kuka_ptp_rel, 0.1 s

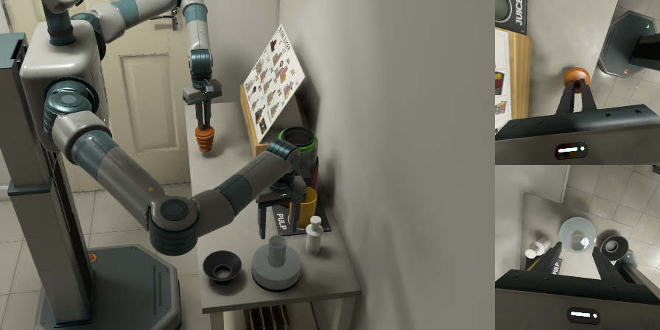R joints 76 59 -80 102 -97 90 -55, 587 -385 177, 0 0 -100, -99 -13 0, 78. L joints 96 44 -117 133 -103 70 23, 430 202 135, -1 0 -100, -92 -38 0, 15. Torso joints 741. Base. Camera 354 -1388 1242, 11 77 -63, 99 -14 0

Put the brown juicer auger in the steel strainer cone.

R: PTP_REL {A1 0.08, A2 0.00, A3 0.03, A4 0.03, A5 0.06, A6 0.09, A7 0.03}
L: PTP_REL {A1 1.62, A2 -1.74, A3 1.18, A4 -1.98, A5 2.92, A6 0.43, A7 -1.17}
L: GRIP(0.0)
SET_torso({t1 -0.9})
